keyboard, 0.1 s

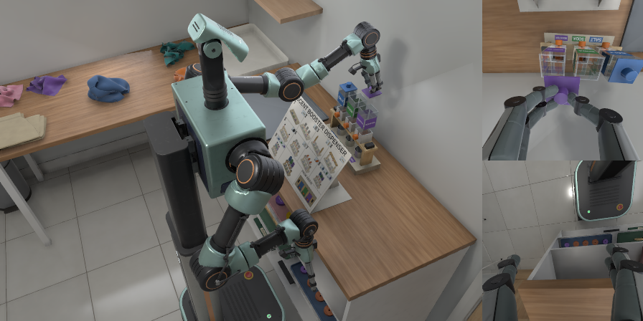R 144 1274 732, 5 99 -10, -31 11 94, 126, tips 0 -75 146, 12 74 147, -12 74 147. L 450 948 1320, 24 97 4, -31 4 95, 11, tips 0 14 145, 12 -14 146, -12 -13 147. Base. Camera 1315, -4 71 71, 100 6 0

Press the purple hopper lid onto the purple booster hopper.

R> s1 L> s1 x11
